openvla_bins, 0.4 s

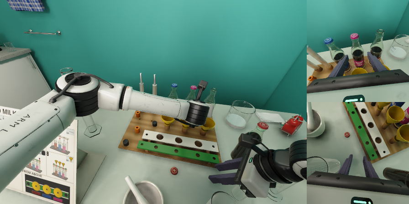R 220 248 441, -31 53 79, 68 -46 57, 42. L 179 9 607, 23 -8 97, 96 16 -22, 76. Base. Head 12 38. Camera 527, 0 -79 -62

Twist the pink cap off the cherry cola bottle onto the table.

128 104 109 128 129 129 84 128 128 128 128 128 128 152 128 128 128 128 128
